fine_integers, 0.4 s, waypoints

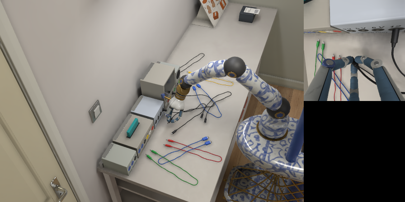R 594 123 891, 23 40 -89, -43 -77 -46, 7, tips 0 -12 145, 9 4 145, -11 6 145. Base. Camera 68 1230 2287, 35 -61 -71, -90 -43 -8
59405,12294,89131,-25862,6735,-1728,732,0,-1213,14478,943,422,14544,-1121,558,14549,0,0,0

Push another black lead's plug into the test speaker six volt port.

58549,750,93476,-22575,10721,-3868,0,0,-280,13982,-906,-229,13395,883,-244,13348,-2,0,0
